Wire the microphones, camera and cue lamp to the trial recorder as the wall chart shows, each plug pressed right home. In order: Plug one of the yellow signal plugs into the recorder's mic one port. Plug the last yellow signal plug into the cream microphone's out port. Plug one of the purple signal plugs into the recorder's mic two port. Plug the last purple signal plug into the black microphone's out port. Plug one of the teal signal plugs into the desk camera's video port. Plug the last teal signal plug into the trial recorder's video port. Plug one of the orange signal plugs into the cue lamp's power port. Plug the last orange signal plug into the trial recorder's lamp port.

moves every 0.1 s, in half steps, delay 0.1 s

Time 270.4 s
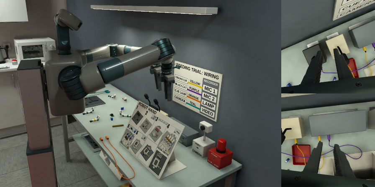C521 R546647619510599503530500405030e525553537 L535650673517598505531500405030e445584704

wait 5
R499498496
hold
hold
B500502500
B499506501
B499513503
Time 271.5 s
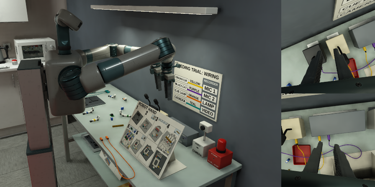C521 R546647619510599503530500405030e524553538 L535650673516598505531500405030e445584705

B498520504
B497527505
B496533507
B496539509
B496544509
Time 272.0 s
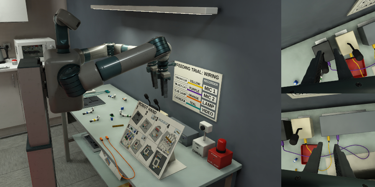C521 R538647635510599503532500405030e517553555 L526650688516598506533500406030e434584720

B495550510
R498498499 B494554511
B494558512
B493562513
B493565514
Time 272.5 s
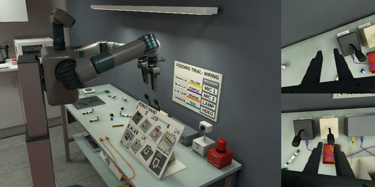C521 R522647667510599503536500407030e503553587 L507650720516598506537500407030e413584748

B492566514
B492568514
B492569515
B493569515
B493568514
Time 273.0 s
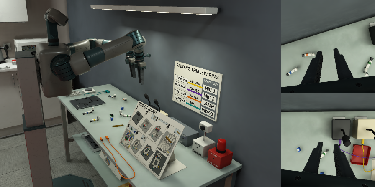C521 R497647707510599504541499409030e484553627 L480650759516598507542500409030e384584782

B493566514
B493564514
B493562513
B493559512
B494555511
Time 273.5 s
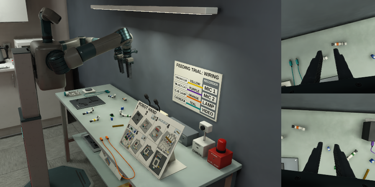C521 R471647747510599504546499411030e464553662 L450650798515598508547500412030e357584812

B495550510
B495545510
B496539509
B497533507
B497527505
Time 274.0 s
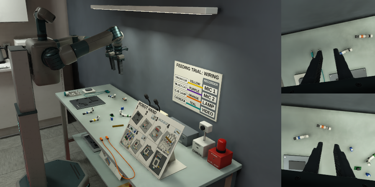C521 R454647769510599505549499413030e449553685 L432650819515598508549500413030e338584832

B498521504
B499514503
B499507502
hold
hold
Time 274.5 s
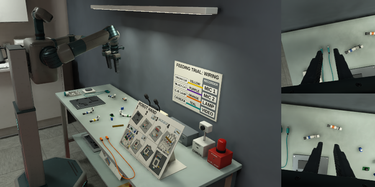C521 R448647777509599505550499413030e445553691 L425650827515598508550500414030e332584837

hold
hold
hold
R498520499 L498522499499500502500
R498544499 L498548499498500506503
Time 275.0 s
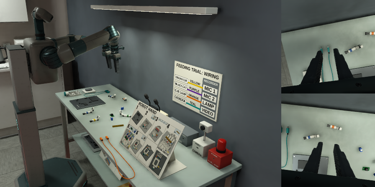C521 R448647777509599505550499413030e445553692 L425650827515598509550500414030e331584837

R499580502 L500584500495500509500
R500606506e503570528 L499610502494498511496
R499618508e500574532 L499630504494498513500
R497614509 L499638504494498513495
R496594505 L496634505494500513500
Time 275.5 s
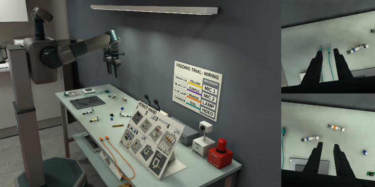C521 R448665778509599504550499413030e445565697 L425670828508600505551500414025e336595835

R495572502 L497626503492500512500e539564473
R498544499 L497602503495500509500
L497576501495498507500
L496546499
hold
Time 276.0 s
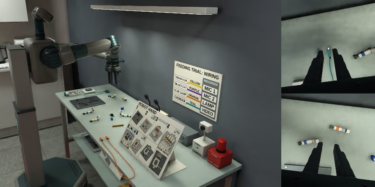C521 R448677779509599505550499413030e445572699 L425693829500600500552500414025e341605831

L499506497
hold
hold
hold
L501514496
L499532496
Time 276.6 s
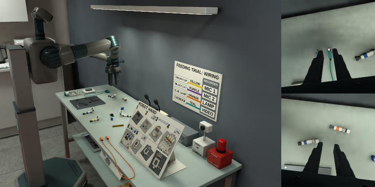C521 R448677779509599505550499413030e445572699 L425694829500600500552500415025e342606831

L499554496502502501500
L499568496
L499570496
L499562496
L499550496
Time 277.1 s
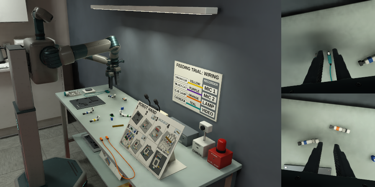C521 R448677779509599505550499413030e445572699 L425706829499600500551500414025e344614828

L499538497
L499524497
Le511504493
hold
hold
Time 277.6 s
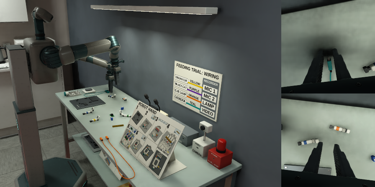C521 R448677779509599505550499413030e445572699 L425713829500600500551500414025e345616827

hold
L499498497500500500475
hold
hold
hold
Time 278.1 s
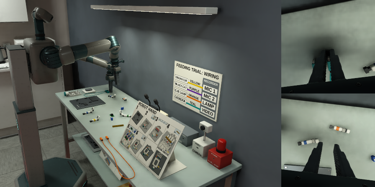C521 R448677779509599505550499413030e445572699 L425713829500600500551500414004e345616827

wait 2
R488498511507500505500 L499476496
R475500523516500510500 L499456496499500497500
R456500542526500515500 L496436494490500492500
R443500554534500518504e517528482 L491432490477500488500
R433500564539500522500e517534481 L487438489468500483500
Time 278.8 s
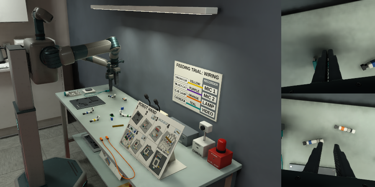C521 R444677784504599514550510414031e447574697 L425706828502600498551497414004e341613830

R430500569543498523497e518540479 L488446487463500479500
R430500569544498526500e520554479 L488456487459500477500
R431498571544498526500e515558480 L488460485459500477500
R431496569544500526500 L489462488460500475500e447520513
R432496568544500526500 L488466487460500475500
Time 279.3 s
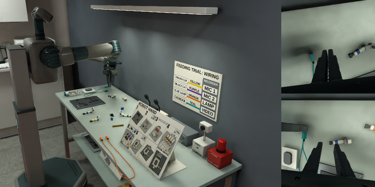C521 R430678798488591541546542422031e450582693 L423697826516595472549468419004e327614835

R433494566543500523500 L487464489460500475500
R437496561539500522500 L488464487460500475500
R447496549532500517504 L489464490464500477500
R462494536525500513500 L489466490467500480500
R476494521516500508500 L490472492472500484500
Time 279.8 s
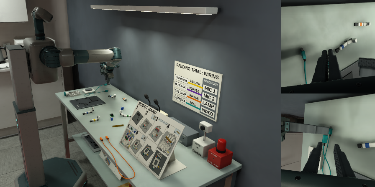C521 R417678811475574562538566436035e451594692 L420690824531580449541440431004e318619836

R487496508509500505497 L492478493479500488500
L496484494486498491500
hold
hold
hold
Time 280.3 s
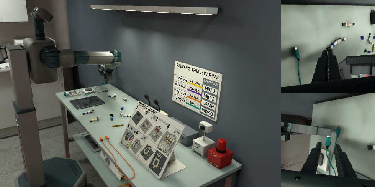C521 R415677813473570566536571439033e451596692 L419687824537571440536429439004e315622836

L499498497
hold
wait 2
R493510508
R486524521501498498500
R481538531
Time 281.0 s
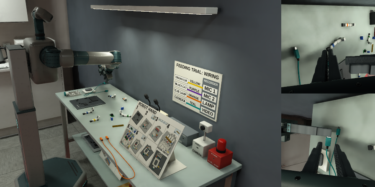C521 R415679814473570566536571439032e450598693 L419687824537571440536429440004e315622836

R479544537
R482540534
R484532528
R490518516
hold
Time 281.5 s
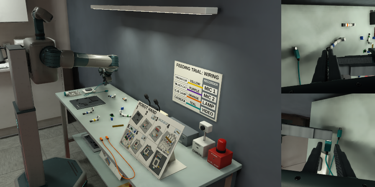C521 R411687821473570566537571440032e444606699 L419687824537570439536429440004e315622836

hold
hold
hold
R499498497500500500468
hold
hold
